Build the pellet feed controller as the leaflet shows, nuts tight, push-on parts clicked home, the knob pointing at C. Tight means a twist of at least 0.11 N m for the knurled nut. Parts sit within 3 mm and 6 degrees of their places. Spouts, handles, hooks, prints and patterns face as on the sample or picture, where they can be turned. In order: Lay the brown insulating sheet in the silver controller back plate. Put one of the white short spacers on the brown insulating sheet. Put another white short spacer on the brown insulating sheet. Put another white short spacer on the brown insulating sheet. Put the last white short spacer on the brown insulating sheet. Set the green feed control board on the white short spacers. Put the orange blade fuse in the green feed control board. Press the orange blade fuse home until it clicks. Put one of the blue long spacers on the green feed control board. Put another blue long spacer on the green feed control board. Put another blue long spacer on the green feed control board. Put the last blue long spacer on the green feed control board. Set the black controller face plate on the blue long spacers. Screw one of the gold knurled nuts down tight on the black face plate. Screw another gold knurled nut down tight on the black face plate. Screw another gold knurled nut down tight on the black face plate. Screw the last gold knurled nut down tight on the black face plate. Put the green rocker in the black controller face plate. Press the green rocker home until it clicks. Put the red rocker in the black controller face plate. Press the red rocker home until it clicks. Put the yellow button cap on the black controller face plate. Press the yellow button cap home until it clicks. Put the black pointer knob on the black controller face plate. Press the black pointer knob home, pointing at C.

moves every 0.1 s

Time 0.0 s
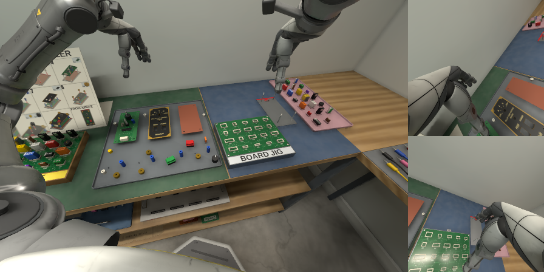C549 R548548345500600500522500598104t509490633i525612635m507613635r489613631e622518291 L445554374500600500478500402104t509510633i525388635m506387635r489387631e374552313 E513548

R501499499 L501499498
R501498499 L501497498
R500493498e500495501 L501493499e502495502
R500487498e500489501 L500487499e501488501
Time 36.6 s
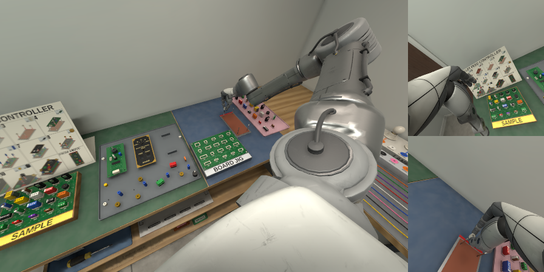C549 R532638427498600504452496587001t516537634i517561636m507549569r489545562e592534351 L351554274500600500563500423104t509510633i525388635m506387635r489387631e355552181 E461548

R498506498
R499504499
R500502499
R500501499
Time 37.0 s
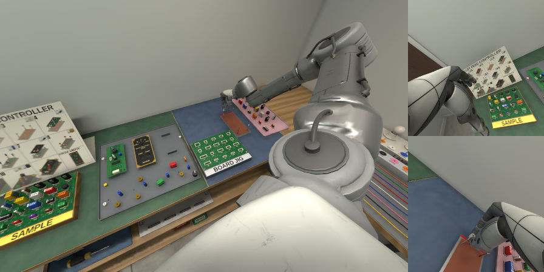C549 R532640427498600504452496587001t516537634i517561636m507549569r489545562e592536351 L351554274500600500563500423104t509510633i525388635m506387635r489387631e355552181 E461548

R500501499
R500500500
R500501500
R500501499
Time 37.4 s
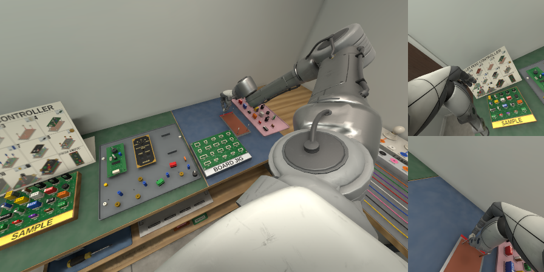C549 R532640428498600504452495587001t516537634i517561636m507549569r489545562e592537352 L351554274500600500563500423104t509510633i525388635m506387635r489387631e354552181 E461548

R500501499
R500501499
hold
hold
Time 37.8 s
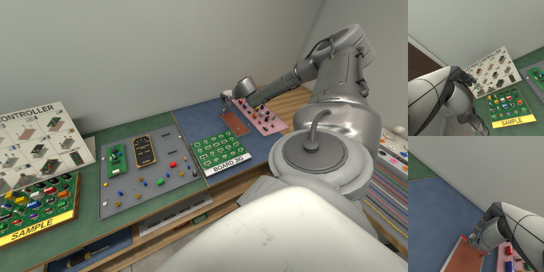C549 R532640428498600504452495587001t516537634i517561636m507549569r489545562e592537352 L351554274500600500563500423104t509510633i525388635m506387635r489387631e354552181 E461548

R500507499t502509498i501493498
R500514499
R500517499
R500516499
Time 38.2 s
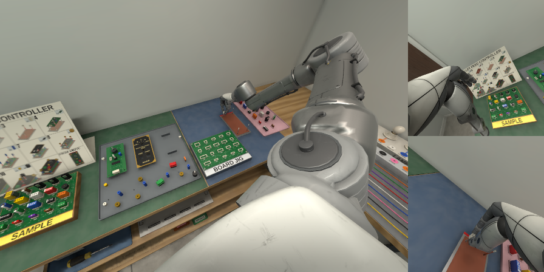C549 R532646427498600504452496587001t516537635i517560636m507549569r489545562e591541352 L351554274500600500563500423104t509510633i525388635m506387635r489387631e354552181 E461548

R500514499
R500512499
R500509499
R500507499
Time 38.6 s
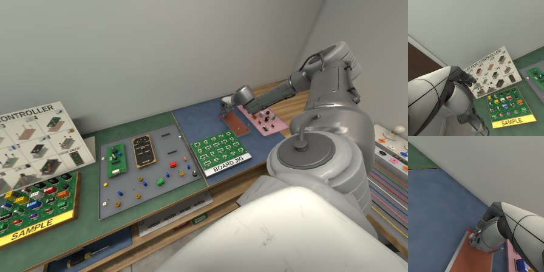C549 R532651427498600504452496587001t516537635i517560636m507549569r489545562e591547353 L351554274500600500563500423104t509510633i525388635m506387635r489387631e354552181 E461548

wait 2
R500499499
hold
Rt502508498i501496499
Rt500503499i500499499
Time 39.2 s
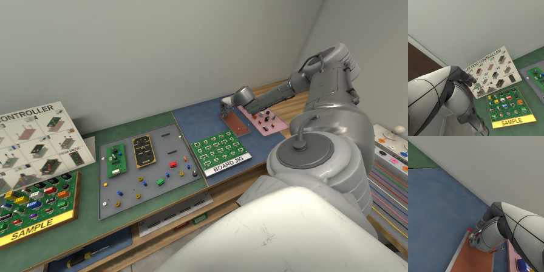C549 R532652427498600504452495587001t516537635i517560636m507549569r489545562e591548353 L351554274500600500563500423104t509510633i525388635m506387635r489387631e354552181 E461548

Rt500499500i500501500
hold
Rt500499500i500501500
Rt500499500i500501500
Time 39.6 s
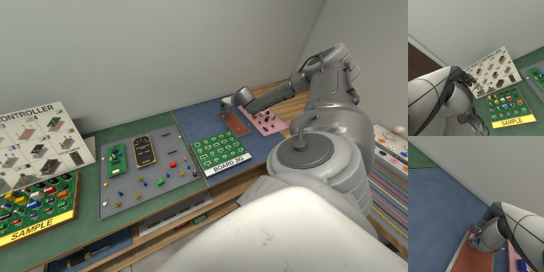C549 R532652427498600504452495587004t516535635i517561636m507549569r489545562e591548353 L351554274500600500563500423104t509510633i525388635m506387635r489387631e354552181 E461548

Rt499497500i499503500
Rt499494499i499508500m500500502r500499503
Rt499494499i499507500r500499505
Rm500497505r500499506
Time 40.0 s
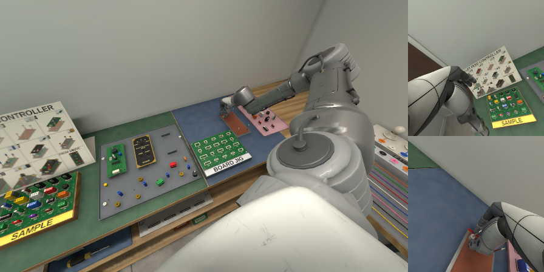C549 R532652427498600504452495587011t515530634i517567636m507549571r489544565e591548353 L351554274500600500563500423104t509510633i525388635m506387635r489387631e354552181 E461548

Rt500501500m500499504r500499506
R500493499
R500487499t501503500m500500502
R500478498m500500502r500500501
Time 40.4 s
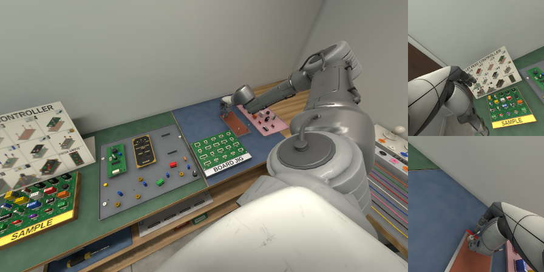C549 R532650427498600504452495587011t515531634i516569636m507547575r489543570e592545352 L351554274500600500563500423104t509510633i525388635m506387635r489387631e354552181 E461548

R499472497m500500502e496472500
R492465491500499500500m500500502e494467500
R483463484m500500502e495467498
R473475474499498500500m500500502e495478499
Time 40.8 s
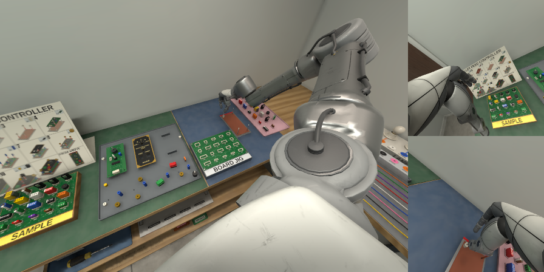C549 R528636424497600504451495587010t515532634i516569636m507547577r489543571e591533351 L351554274500600500563500423104t509510633i525388635m506387635r489387631e354552181 E461548

R464488467499497500500m499500502
R461497465500497500500m499500502
R460499465500497500500
R460500464500497500500
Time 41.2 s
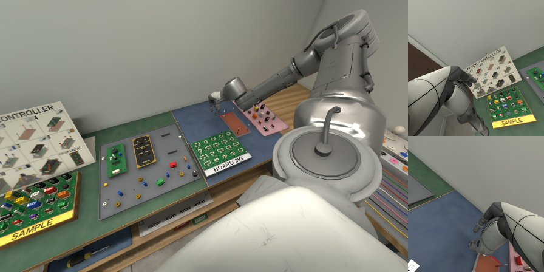C549 R512633410497600504448495585010t515532634i516569636m506546579r489543571e589531352 L351554274500600500563500423104t509510633i525388635m506387635r489387631e355552181 E461548

R460499463500497500500e481501511
R461499463499497500500
R462499463499497500500
R462500463500497500500
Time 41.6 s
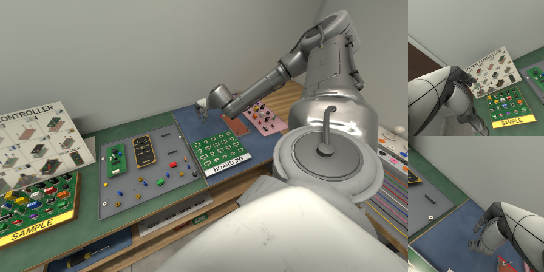C549 R495634395497600503444496583010t515532634i516569636m506546579r489543571e581532357 L351554274500600500563500423104t509510633i525388635m506387635r489387631e355552181 E461548

R462499463500497500500e471505513
R462499463500497500500e467505513
R462499463500497500500e465505513
R462499463500497500500e463505513
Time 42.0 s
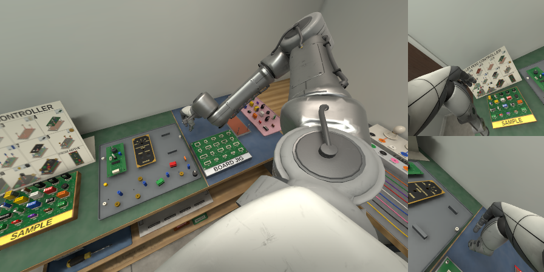C549 R479633379497600504441495580010t515532634i516569636m506546579r489543571e569533362 L351553274500600500563500423104t509510633i525388635m506387635r489387631e355552181 E461548

R463499462500497500500e460508511
R464500461500497500500e460509510
R464500462499497500500e457508508
R464499462500497500500e456507507
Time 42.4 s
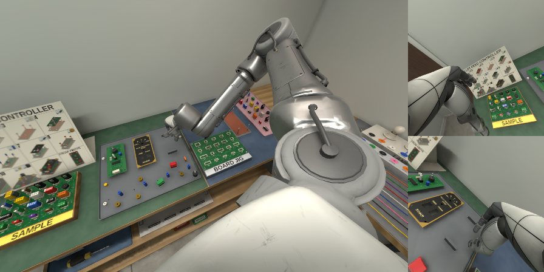C549 R462633363497600503437496578010t515532634i516569636m506546579r489543571e552537366 L351554274500600500563500423104t509510633i525388635m506387635r489387631e355552181 E461548

R465500461500497500500e453507504
R464499461500497501500e451507501
R464498461500497500500
R465499461500497500500
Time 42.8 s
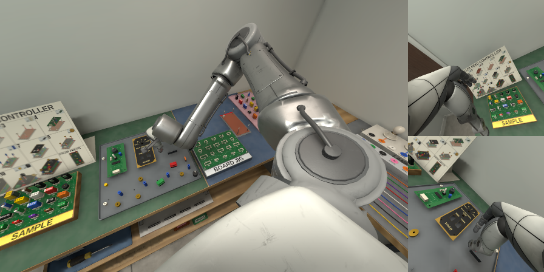C549 R447633346497600503434496575010t515532634i516569636m506546579r489543571e531540367 L351554274500600500563500423104t509510633i525388635m506387635r489387631e355552181 E461548

R466500461500497500500e450509492
R467499460500497500500e451507490
R467498460500497500500e452505488
R467499460500497501500e453506485
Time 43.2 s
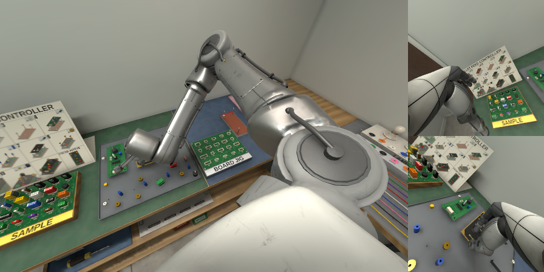C549 R432633330498600503431496572010t515532634i516569636m506546579r489543571e510543363 L351554274500600500563500423104t509510633i525388635m506387635r489387631e355552181 E461548

R467499460500497501500e454506483
R467499459500497500500e455508480
R468499460500497500500e456508478
R468499459500497501500e458508475
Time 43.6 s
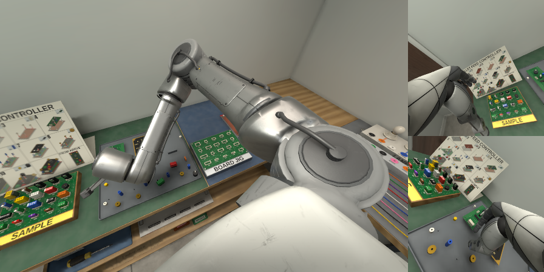C549 R417633312498600503428496569010t515532634i516569636m506546579r489543571e491546354 L351554274500600500563500423104t509510633i525388635m506387635r489387631e355552181 E461548

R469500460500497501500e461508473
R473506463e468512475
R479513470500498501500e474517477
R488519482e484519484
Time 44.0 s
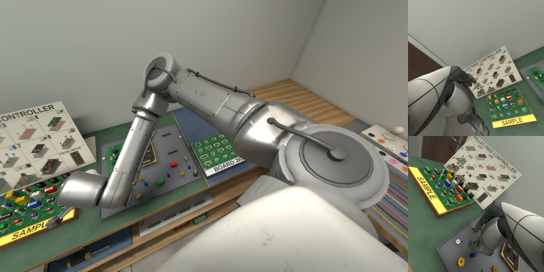C549 R405637297497600503425496566010t515532634i516569636m506546579r489543571e476551343 L351554274500600500563500423104t509510633i525388635m506387635r489387631e356552181 E461548

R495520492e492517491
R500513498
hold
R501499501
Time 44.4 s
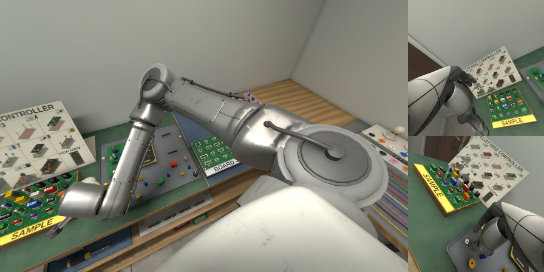C549 R403642295497600503425495566010t515532634i516569636m506546579r489543571e474555340 L351554274500600500563500423104t509510633i525388635m506387635r489387631e355552181 E461548

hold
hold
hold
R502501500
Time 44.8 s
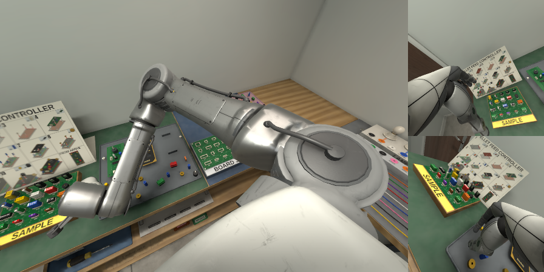C549 R403642295496600503425495566010t515532634i516569636m506546579r489543571e474555340 L351554274500600500563500423104t509510633i525388635m506387635r489387631e355552181 E461548

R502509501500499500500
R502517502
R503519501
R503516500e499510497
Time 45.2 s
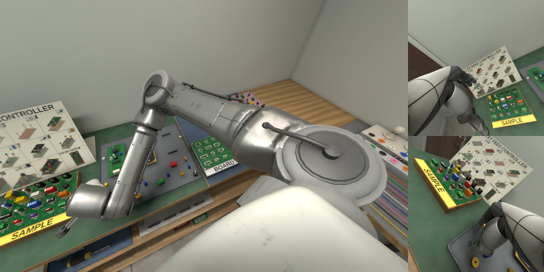C549 R403648295497600503424496565010t515532634i516569636m506546579r489543571e474560340 L351554274500600500563500423104t509510633i525388635m506387635r489387631e355552181 E461548

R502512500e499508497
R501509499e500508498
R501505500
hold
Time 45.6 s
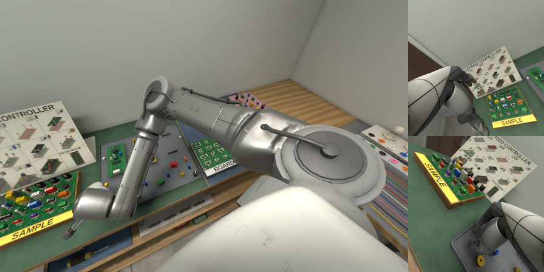C549 R403653295497600503424495565010t515532634i516569636m506546579r489543571e474563339 L351554274500600500563500423104t509510633i525388635m506387635r489387631e355552181 E461548

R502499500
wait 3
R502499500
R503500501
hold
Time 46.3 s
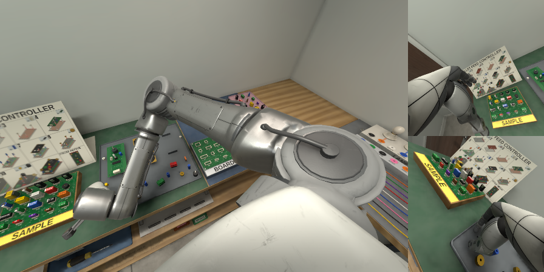C549 R404653295496600503424495565010t516532634i516569636m506546579r489543571e474563339 L351554274500600500563500423104t509510633i525388635m506387635r489387631e355552181 E461548

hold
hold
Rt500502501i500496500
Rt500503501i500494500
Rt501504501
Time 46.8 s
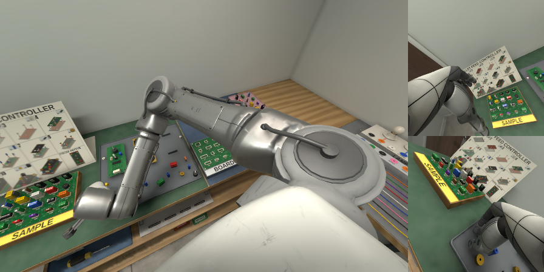C549 R404653295497600503424496565006t516533635i517565636m506547580r489543571e474563340 L351554274500600500563500423104t509510633i525388635m506387635r489387631e355552181 E461548

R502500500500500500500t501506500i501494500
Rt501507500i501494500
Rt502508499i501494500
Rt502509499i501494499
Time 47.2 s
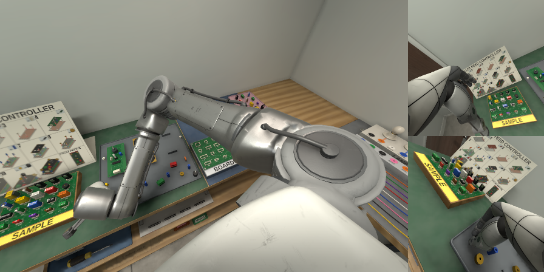C549 R404653296497600503425496565000t516538635i518559636m506547580r489543571e474563340 L351554274500600500563500423104t509510633i525388635m506387635r489387631e355552182 E461548

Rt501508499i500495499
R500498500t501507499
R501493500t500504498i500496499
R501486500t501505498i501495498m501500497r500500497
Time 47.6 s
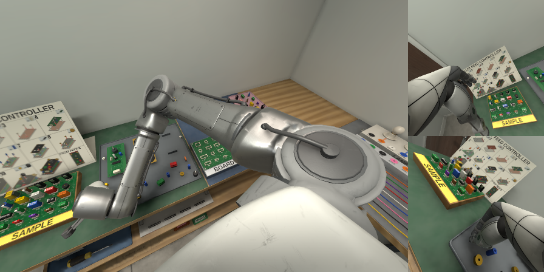C549 R404651296497600503425496565000t517543634i518556636m506547580r489543571e475562340 L351554274500600500563500423104t509510633i525388635m506387635r489387631e355552181 E461548

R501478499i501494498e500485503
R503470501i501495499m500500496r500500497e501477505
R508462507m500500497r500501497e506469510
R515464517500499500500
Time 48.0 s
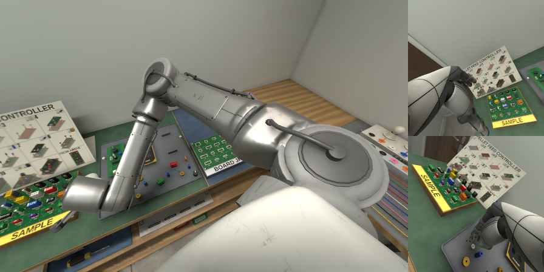C549 R406637298496600503424495565000t517543634i518555636m507547575r489544567e476552343 L351553274500600500563500423104t509510633i525388635m506387635r489387631e355552182 E461548

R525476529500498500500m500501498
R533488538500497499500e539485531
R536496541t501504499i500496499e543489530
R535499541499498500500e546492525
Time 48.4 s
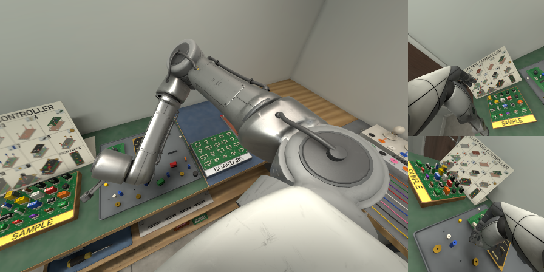C549 R419633313497600503422496563000t517542635i518555635m507548574r489545566e492545354 L351554274500600500563500423104t509510633i525388635m506387635r489387631e355552181 E461548

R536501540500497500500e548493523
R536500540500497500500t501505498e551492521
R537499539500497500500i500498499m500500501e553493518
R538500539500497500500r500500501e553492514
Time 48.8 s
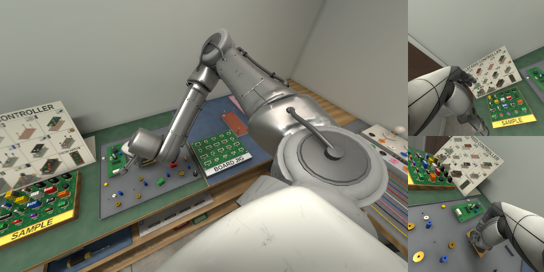C549 R434633331496600503419495559000t517541634i518554635m507548574r489545566e514542364 L351554274500600500563500423104t509510633i525388635m506387635r489387631e355553181 E461548

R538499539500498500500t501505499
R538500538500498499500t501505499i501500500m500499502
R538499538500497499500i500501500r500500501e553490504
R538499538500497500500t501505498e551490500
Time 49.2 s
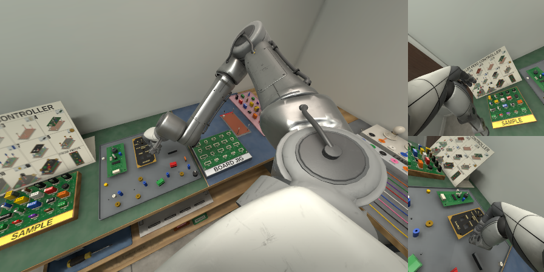C549 R450633347497600502417496556000t517541635i519553635m507547576r489544567e537538367 L351554274500600500563500423104t509510633i525388635m506387635r489387631e355552181 E461548

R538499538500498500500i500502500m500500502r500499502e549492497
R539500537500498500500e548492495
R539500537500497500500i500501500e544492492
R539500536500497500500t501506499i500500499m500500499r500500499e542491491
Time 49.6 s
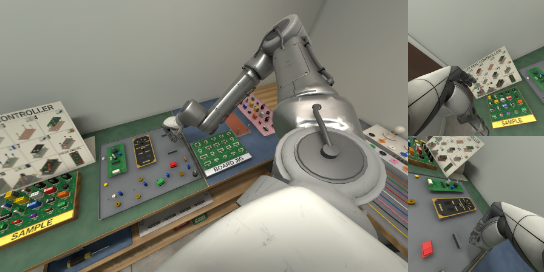C549 R466633363497600502415496552000t517541634i519553635m507547578r489544569e559534365 L351554274500600500563500423104t509510633i525388635m506387635r489387631e355552181 E461548

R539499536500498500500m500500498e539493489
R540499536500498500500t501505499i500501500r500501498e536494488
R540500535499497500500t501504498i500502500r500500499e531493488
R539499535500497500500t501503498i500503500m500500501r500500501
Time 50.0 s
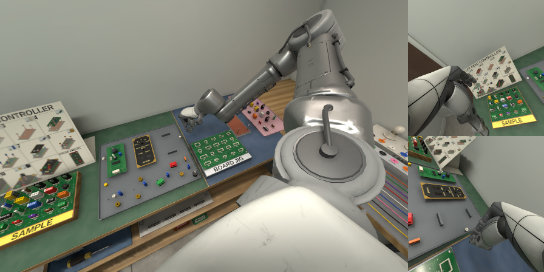C549 R483634379496600502413496549000t517541634i519553635m507547576r489544567e575532359 L351554274500600500563500423104t509510633i525388635m506387635r489387631e355552181 E461548

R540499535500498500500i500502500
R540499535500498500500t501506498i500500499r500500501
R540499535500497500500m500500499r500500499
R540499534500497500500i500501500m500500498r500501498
